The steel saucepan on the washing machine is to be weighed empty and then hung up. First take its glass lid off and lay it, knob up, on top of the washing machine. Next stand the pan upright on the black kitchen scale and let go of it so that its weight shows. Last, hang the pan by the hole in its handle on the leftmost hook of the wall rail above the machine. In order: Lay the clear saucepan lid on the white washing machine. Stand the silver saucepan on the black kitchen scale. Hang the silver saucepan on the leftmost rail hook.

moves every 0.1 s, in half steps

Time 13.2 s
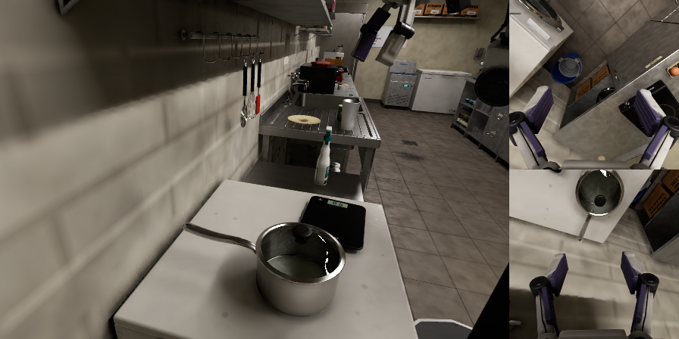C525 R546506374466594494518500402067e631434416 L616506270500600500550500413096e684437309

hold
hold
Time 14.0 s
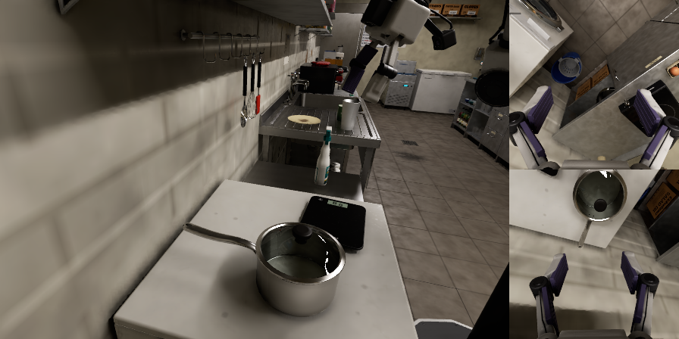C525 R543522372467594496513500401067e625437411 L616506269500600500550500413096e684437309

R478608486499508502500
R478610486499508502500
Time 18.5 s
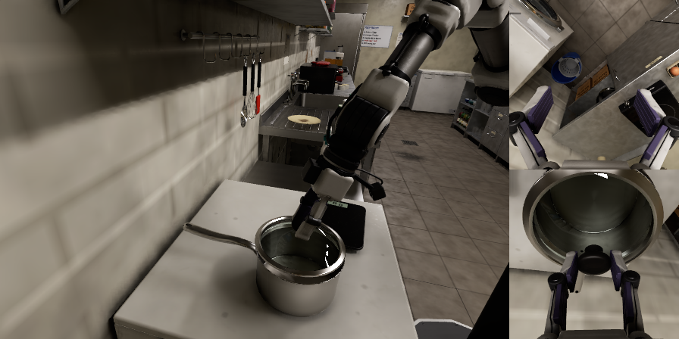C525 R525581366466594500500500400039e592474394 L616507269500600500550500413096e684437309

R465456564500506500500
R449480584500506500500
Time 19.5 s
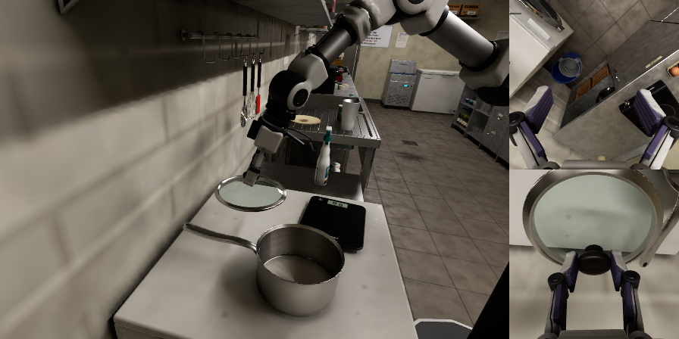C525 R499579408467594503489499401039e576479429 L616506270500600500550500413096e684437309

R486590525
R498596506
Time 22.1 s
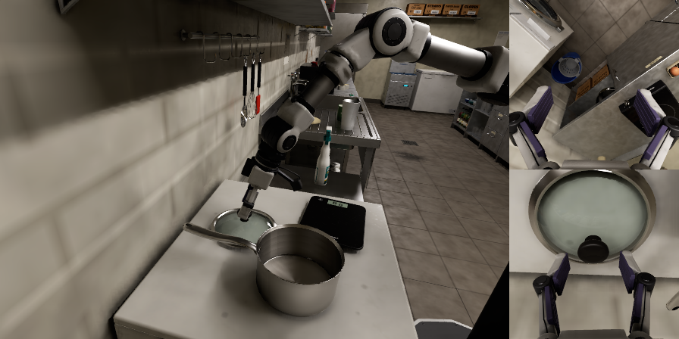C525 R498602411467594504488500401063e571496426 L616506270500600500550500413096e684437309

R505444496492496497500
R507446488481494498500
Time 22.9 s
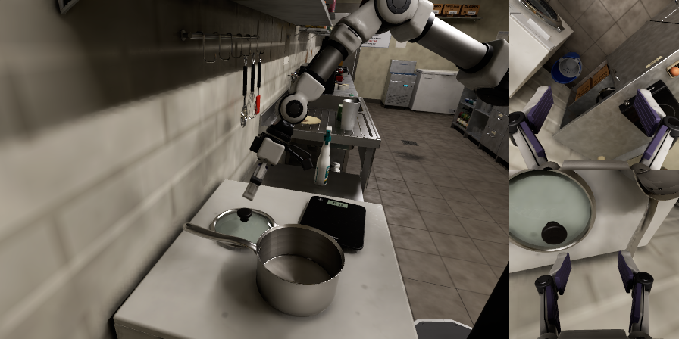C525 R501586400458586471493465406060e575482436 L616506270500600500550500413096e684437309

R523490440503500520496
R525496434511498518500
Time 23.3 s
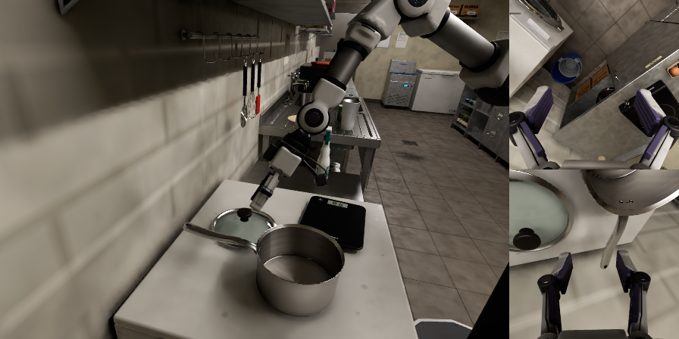C525 R505586388448582476497470405056e578479423 L616506270500600500550500413096e684437309

R525498434513504510496
R527502435512508507500
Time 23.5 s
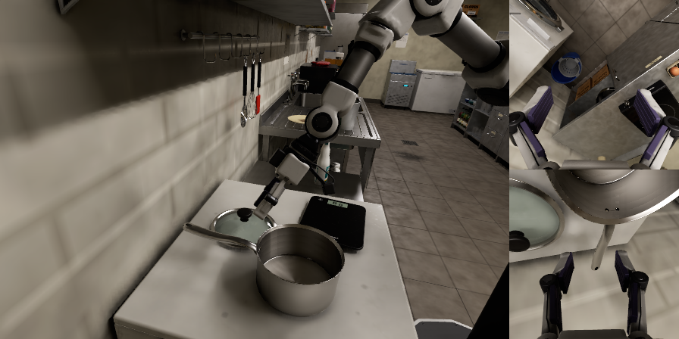C525 R506586383445581479497473404053e580479415 L616506270500600500550500413096e684437309

R527502435511512506500
R527502435512514504500
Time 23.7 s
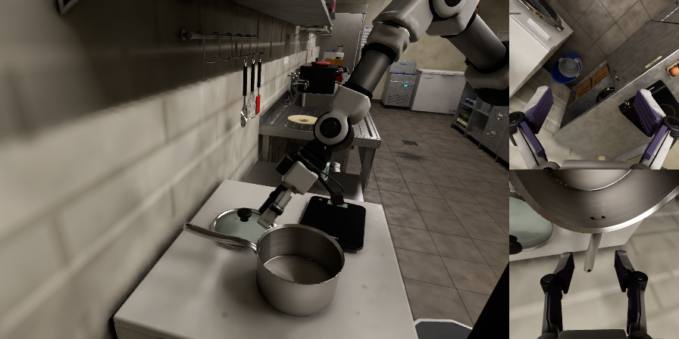C525 R508586376443581485494477403052e583479405 L616506270500600500550500413096e684437309

R525502436512516504496
R527502438512518501500
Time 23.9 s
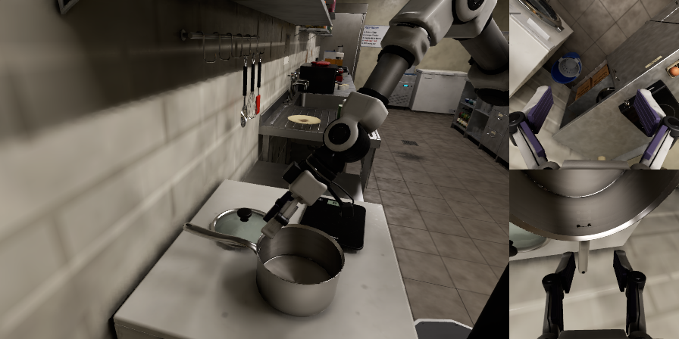C525 R511586369441580491490482402049e587481396 L616506270500600500550500413096e684437309

R529502439511520498500
R527502440510520493500
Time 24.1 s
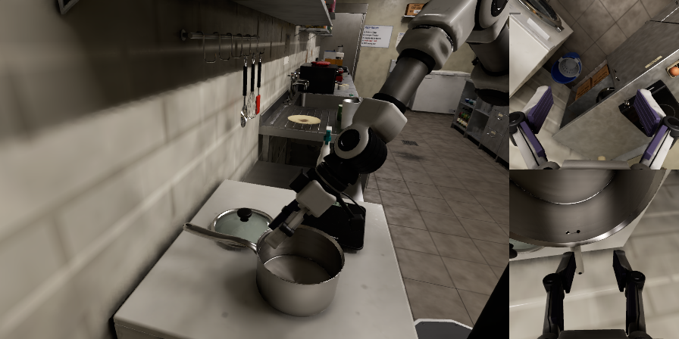C525 R513586361440580500482487403048e590483388 L616506269500600500550500413096e684437309

R525502444510518490497
R523504450509514484500
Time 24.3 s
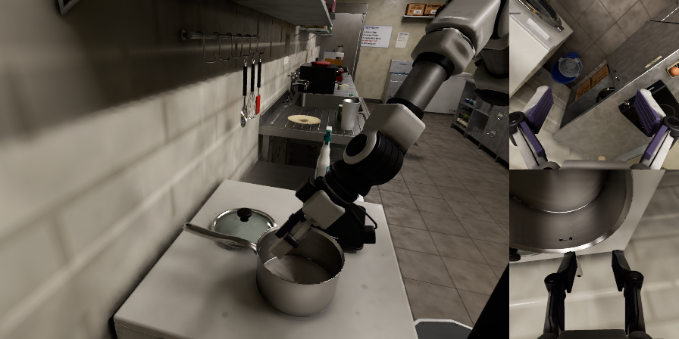C525 R515587356443582506476490403045e593486383 L616506269500600500550500413096e684437309

R522504454507510480500
R519504462502506474500
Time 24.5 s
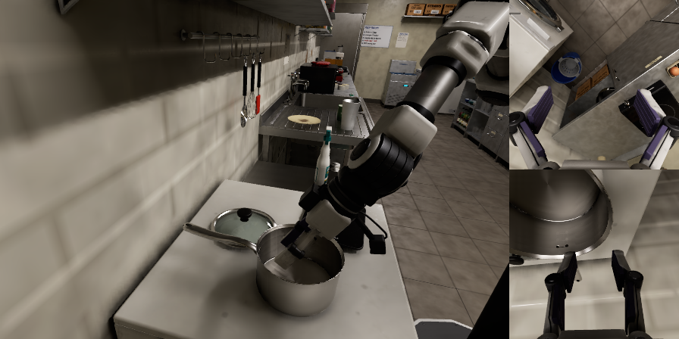C525 R518587350449585512470496405045e594489379 L616506269500600500550500413096e684437309

R517502468500504473500
R512500484499502482500
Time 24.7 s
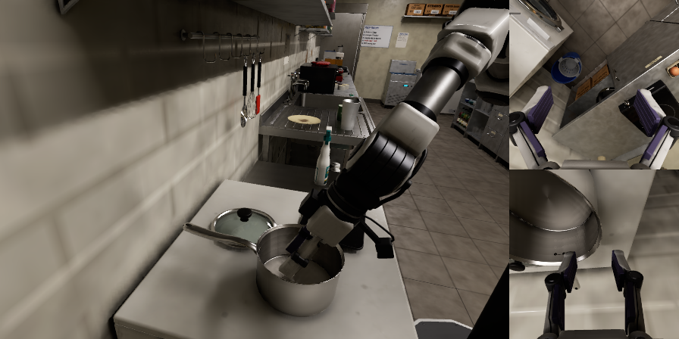C525 R519588346458590513469499405045e594493379 L616506269500600500550500413096e684437309

R506498495499500492500
hold
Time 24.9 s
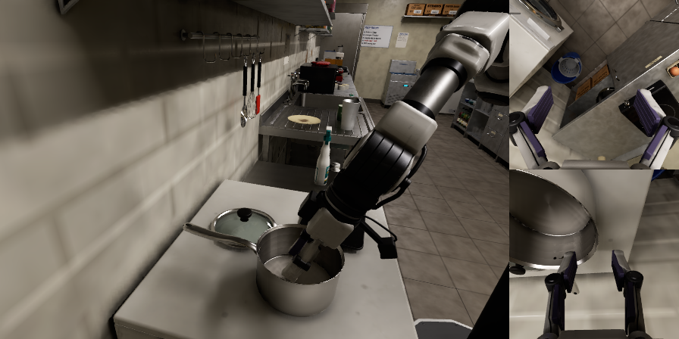C525 R520588345461591513469500405045e594493378 L616507269500600500550500413096e684437309

hold
hold
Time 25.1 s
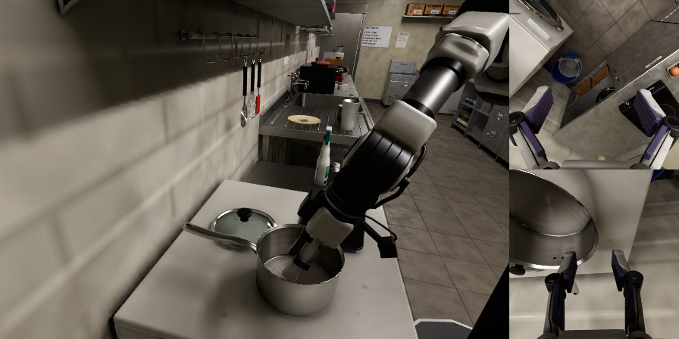C525 R520588345461591513469500405045e593494379 L616506269500600500550500413096e684437309

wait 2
R499500504
hold
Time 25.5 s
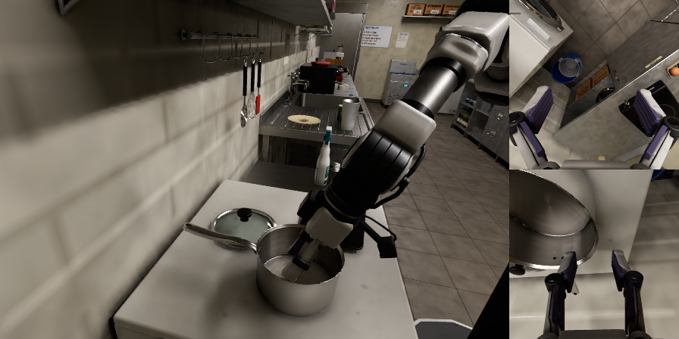C525 R520588345461591513469500405045e593494379 L616506269500600500550500413096e684437309

hold
hold
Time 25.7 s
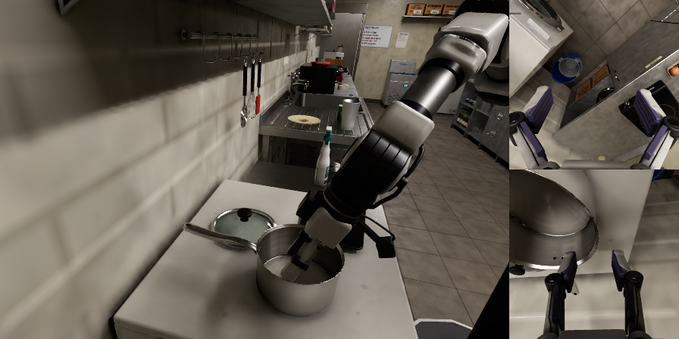C525 R520588345461591513469500405045e593494379 L616506269500600500550500413096e684437309

R503512502
R503528502500500500497
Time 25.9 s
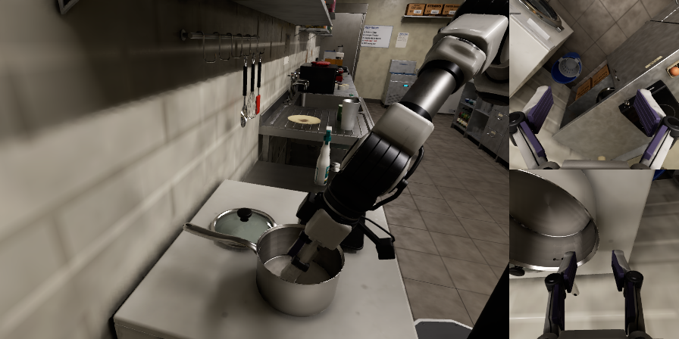C525 R520590345461591513469500405044e593494379 L616506269500600500550500413096e684437309

R503546502
R503558502
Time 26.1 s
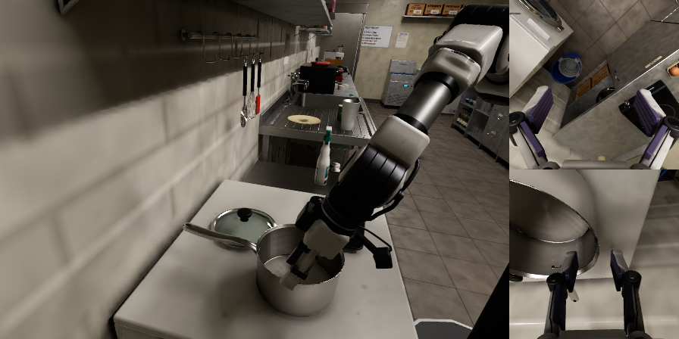C525 R520595345462591513469500405042e592498378 L616506269500600500550500413096e684437309

R504564501
R504562501
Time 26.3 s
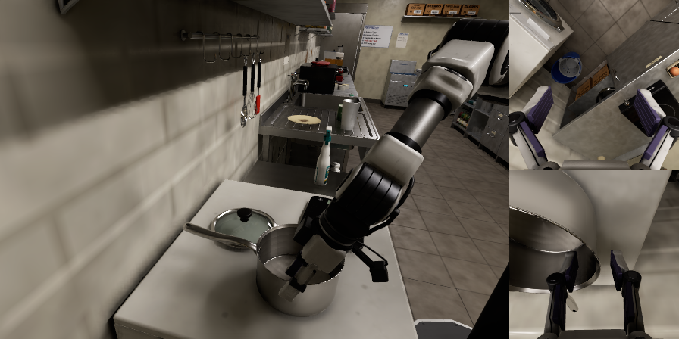C525 R520600345462591513469501405042e591503378 L616506269500600500550500413096e684437309

R504552501
R503540502
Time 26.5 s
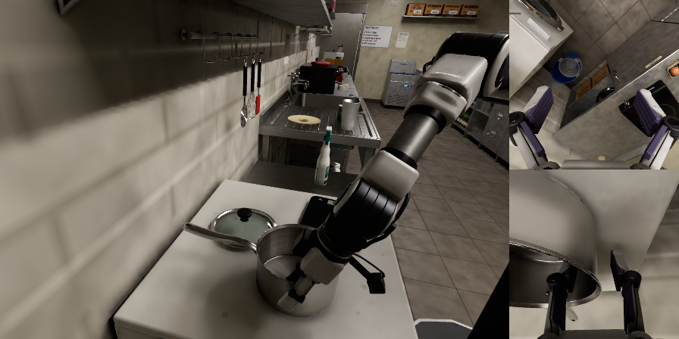C525 R520607345462591513469501405042e590508378 L616506269500600500550500413096e684437309

R503520502
hold
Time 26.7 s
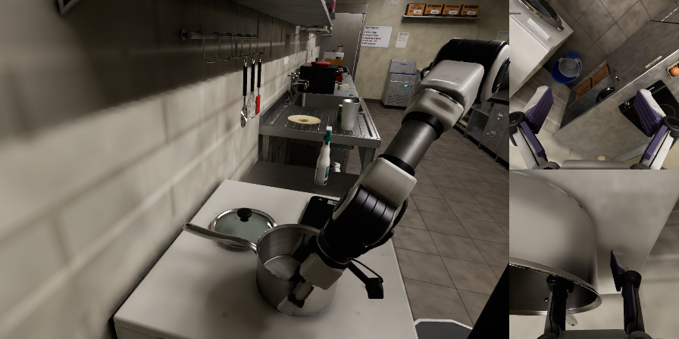C525 R520609345462591513469500405042e590510378 L616506269500600500550500413096e684437309

hold
R503498502499500502460
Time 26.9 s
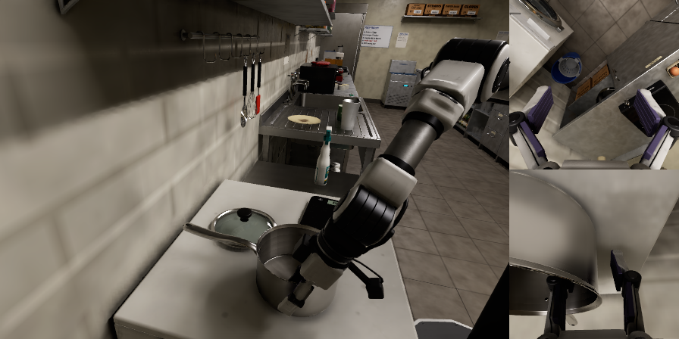C525 R520609345461591513469500405041e590510378 L616506269500600500550500413096e684437309

hold
hold
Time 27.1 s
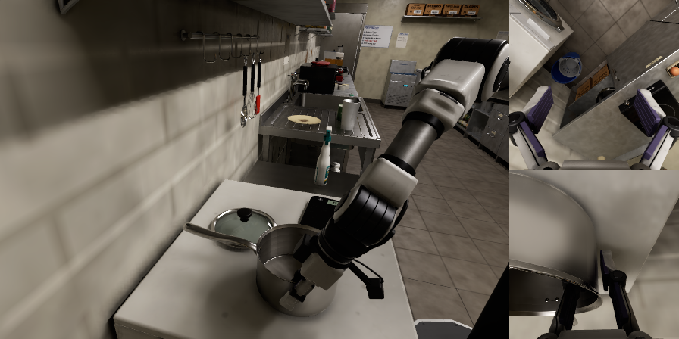C525 R520609345461591513469500405006e590510378 L616506269500600500550500413096e684437309

hold
hold
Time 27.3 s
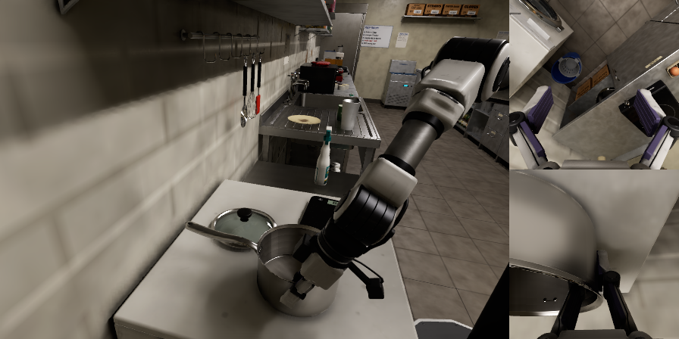C525 R520609345461591512469499405006e590510378 L616506269500600500550500413096e684437309

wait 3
R503484502
R503468502
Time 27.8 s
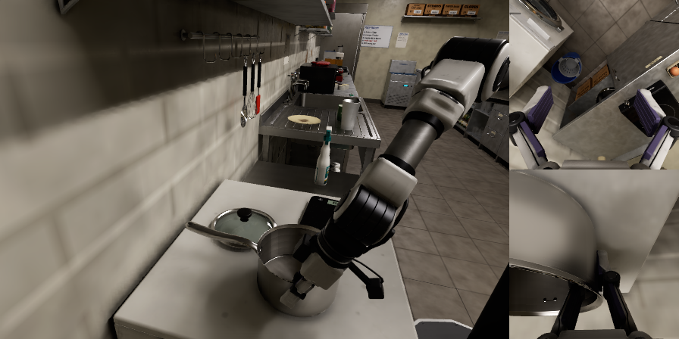C525 R520608345461591512469499405006e590509378 L616507269500600500550500413096e684437309

R502446504
R503436502
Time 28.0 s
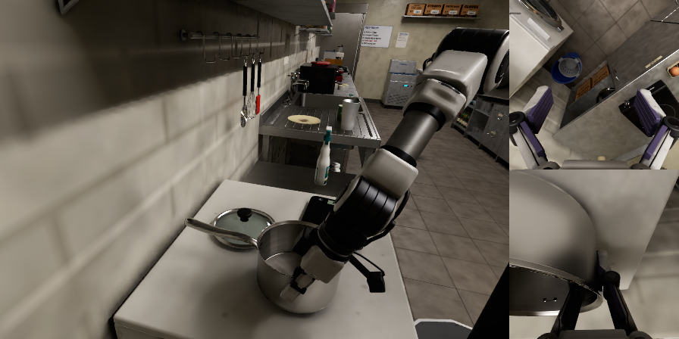C525 R520604345461591511469498405006e591505378 L616507269500600500550500413096e684437309

R504436501
R504450501
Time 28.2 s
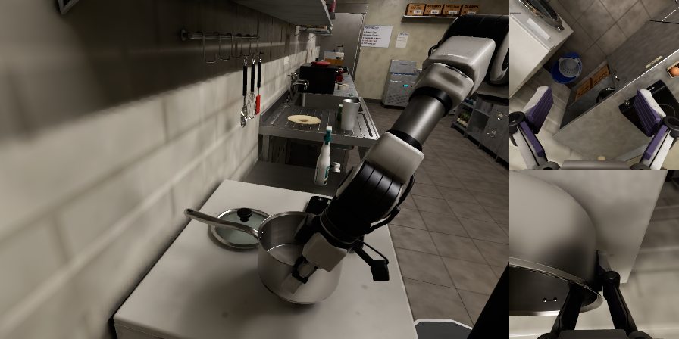C525 R520600345461591511469498405006e592500378 L616506269500600500550500413096e684437309

R503472502
R502488504
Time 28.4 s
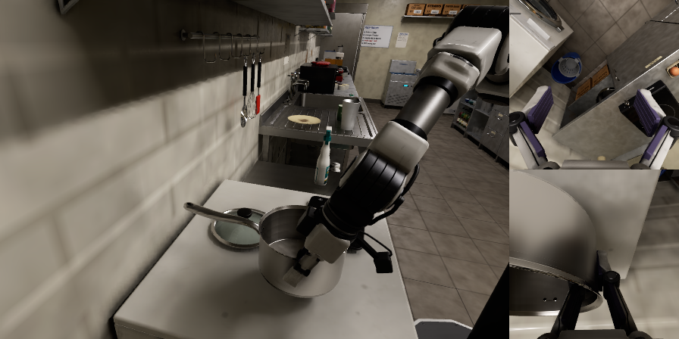C525 R520595345461591511469498405006e592498378 L616506269500600500550500413096e684437309

hold
R503494502504500501500
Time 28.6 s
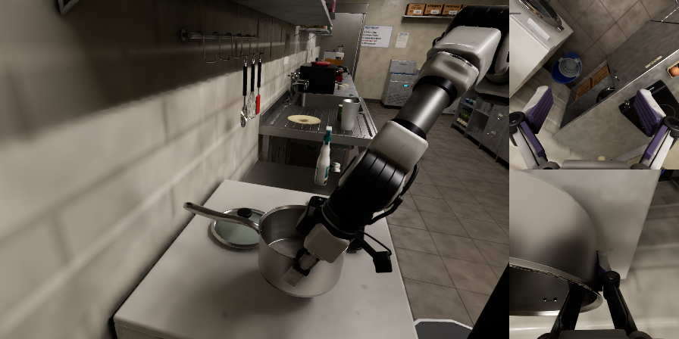C525 R520595345461591511469498405006e592498378 L616507269500600500550500413096e684437309

hold
R506494502506500499500
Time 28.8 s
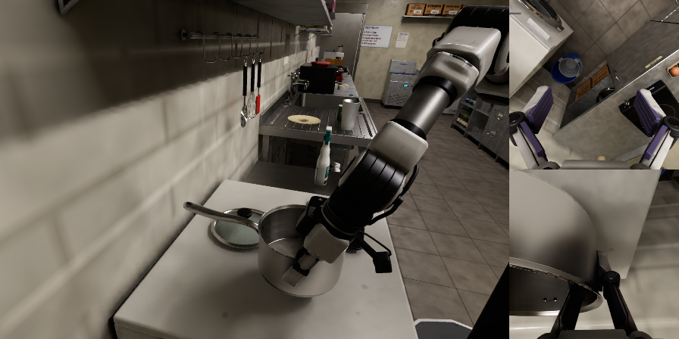C525 R520595345461591512469499405006e592498378 L616507269500600500550500413096e684437309

R505494504
hold
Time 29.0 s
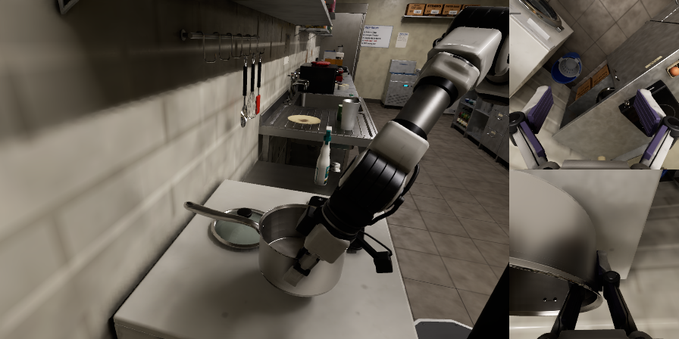C525 R520595345462592512468500405006e592498378 L616506269500600500550500413096e684437309

hold
R512494524504502501500
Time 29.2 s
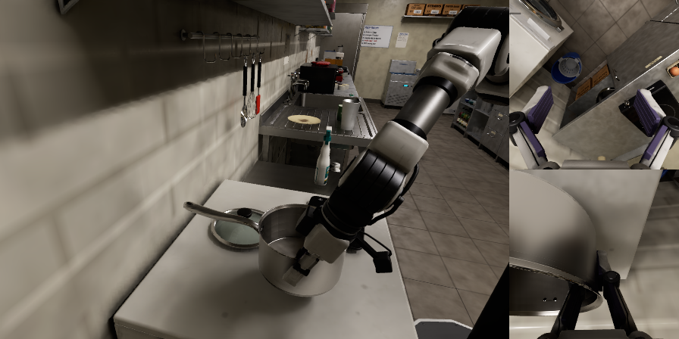C525 R520595345462592512469500405006e592498378 L616506269500600500550500413096e684437309

R526494549504508501500
R538494576504514501500
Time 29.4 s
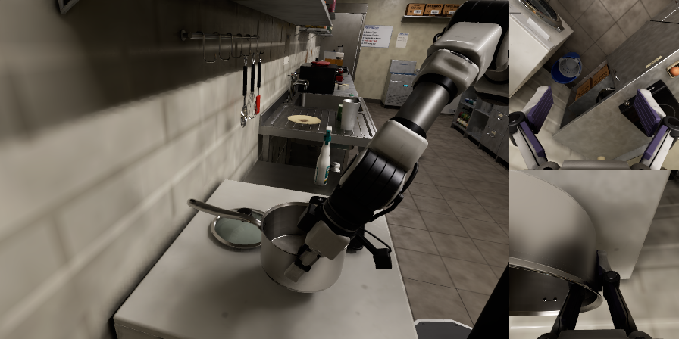C525 R521595348461591513468500405006e592495379 L616507269500600500550500413096e684437309

R547494593504518501500
R552494604506518499500
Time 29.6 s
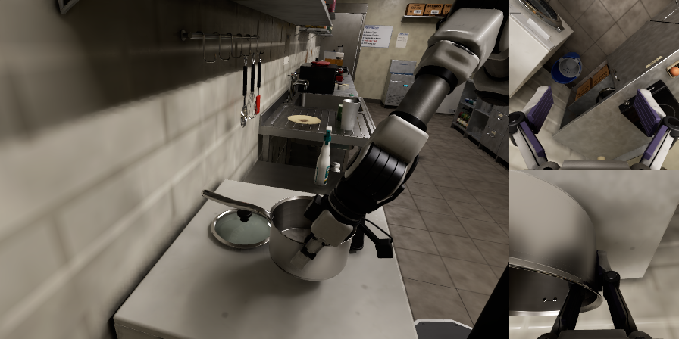C525 R525595355462591514463499407006e593489381 L616506269500600500550500413096e684437309

R554494611504520498500
R554494611506520499500
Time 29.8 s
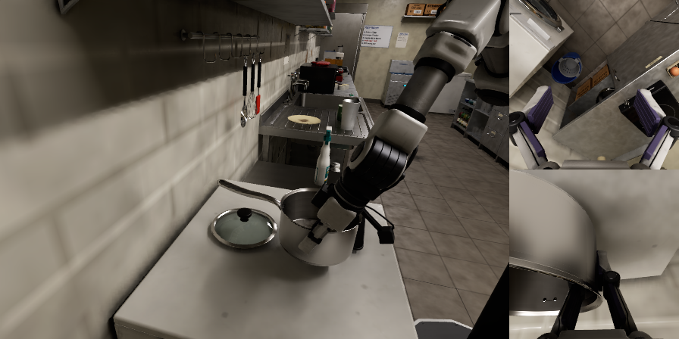C525 R530595366462591517457499410006e593483385 L616506270500600500550500413096e684437309

R554494611506520499500
R554496611507520498500
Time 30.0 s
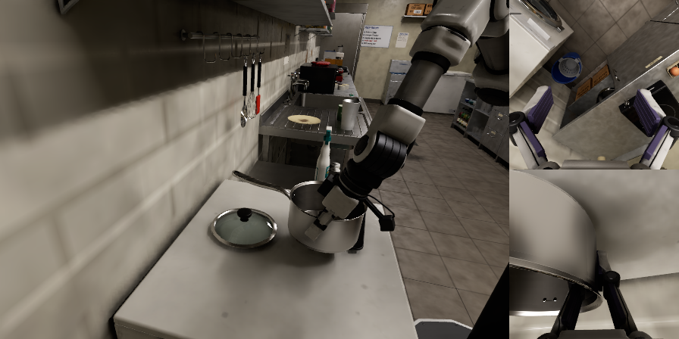C525 R537595379464591519450498413006e593478390 L616506270500600500550500413096e684437309

R553498610506522499500
R549506602506520499500
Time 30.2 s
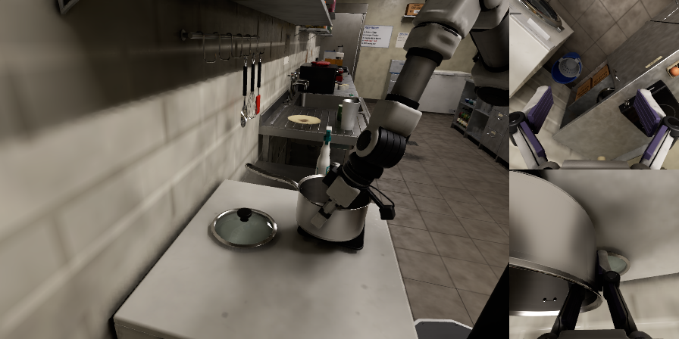C525 R542595390466591522444499417006e591474395 L616506269500600500550500413096e684437309

R540516583506516499500
R526528552
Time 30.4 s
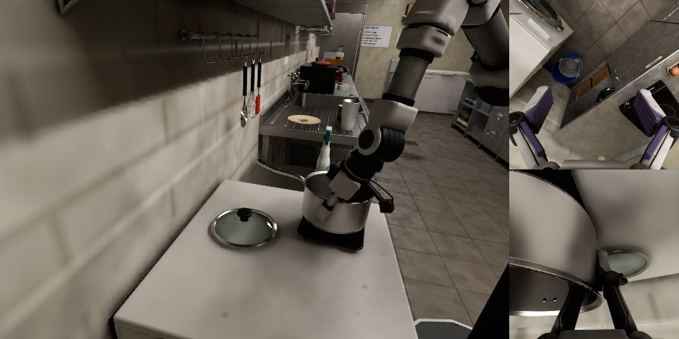C525 R546597398467591524440499420006e589473400 L616506270500600500550500413096e684437309

R512534524
R505530506
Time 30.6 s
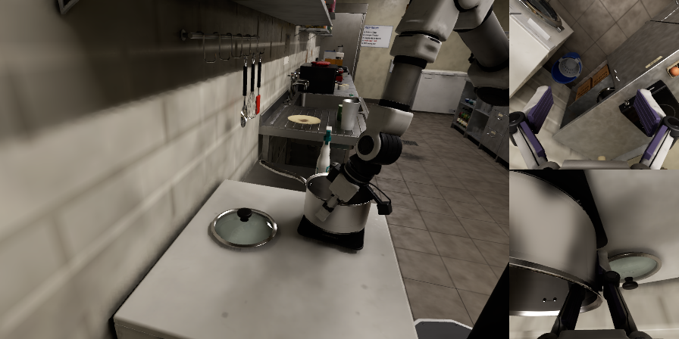C525 R547601401468591525439499421006e586476401 L616506270500600500550500413096e684437309

R503526502500502500540
R504512501500500500540
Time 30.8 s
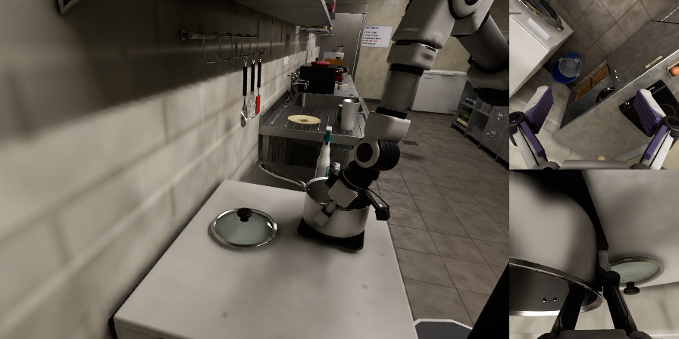C525 R546604401468591524438499421008e585479401 L616507269500600500550500413096e684437309

R506504505501500498540
hold
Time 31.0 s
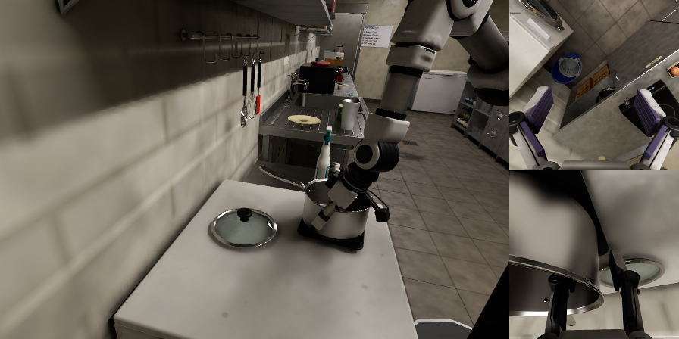C525 R547604401468591525438499421049e585479401 L616506270500600500550500413096e684437309

hold
hold
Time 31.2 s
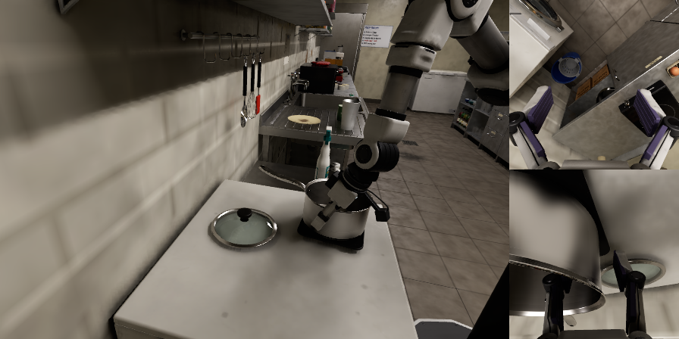C525 R547604401468592525438500421048e585479401 L616506270500600500550500413096e684437309

hold
hold
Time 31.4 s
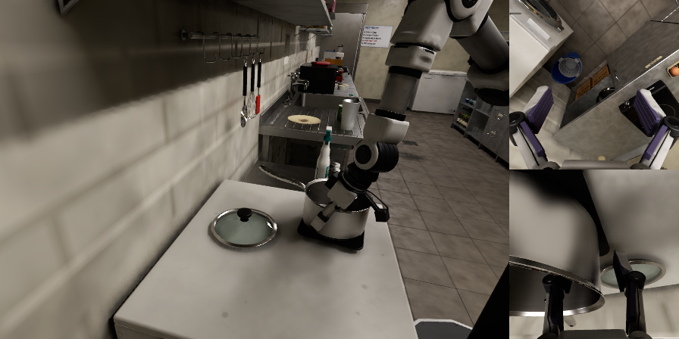C525 R547604401468592525438500421048e585479401 L616506270500600500550500413096e684437309

hold
hold
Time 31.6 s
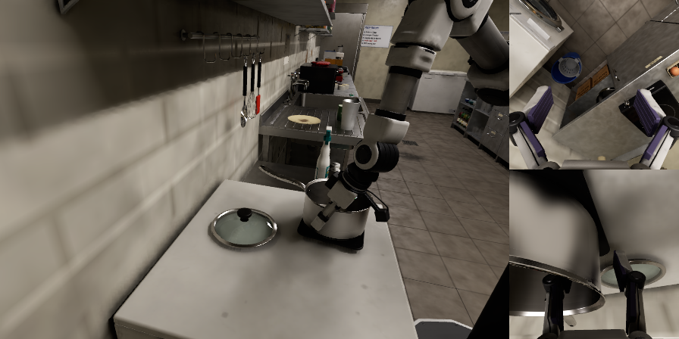C525 R547604401468592525438500421048e585479401 L616506270500600500550500413096e684437309

hold
R503498500
hold
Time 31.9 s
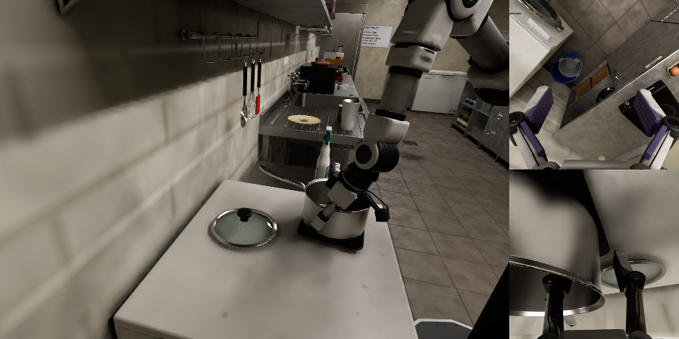C525 R547604401468592525438500421048e585479401 L616506270500600500550500413096e684437309

hold
hold
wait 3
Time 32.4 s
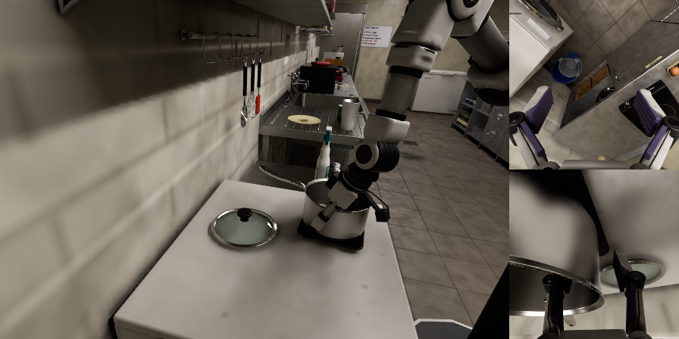C525 R547604401468592525438500421048e585479401 L616506270500600500550500413096e684437309

hold
R504500501
R503500502
R499500504500506500500
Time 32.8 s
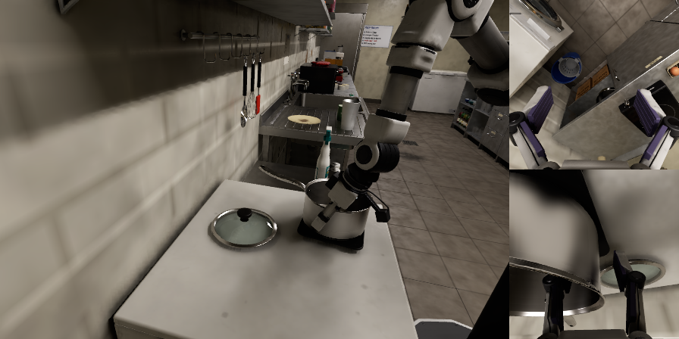C525 R547604401468592525438500421048e585479400 L616506270500600500550500413096e684437309

R494498508500514500500
R488498513502524501500
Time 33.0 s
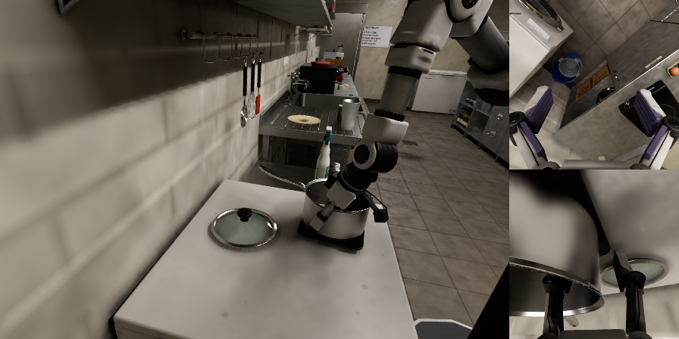C525 R546604402470592526435500424048e585480401 L616506270500600500550500413096e684437309

R482500517500530503500
R483500520500536500500
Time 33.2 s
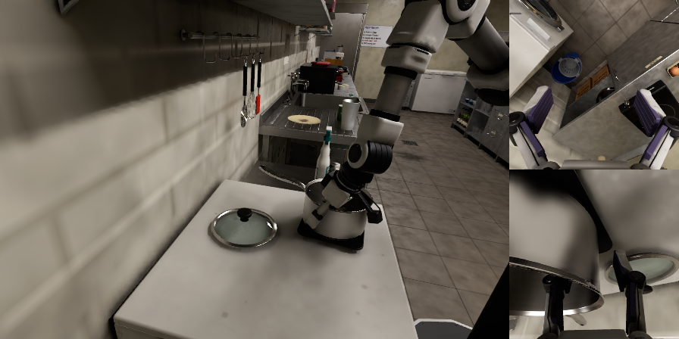C525 R544604403472591530427500432048e584481402 L616506270500600500550500413096e684437309

R483500522500540500500
R486498525500542500500
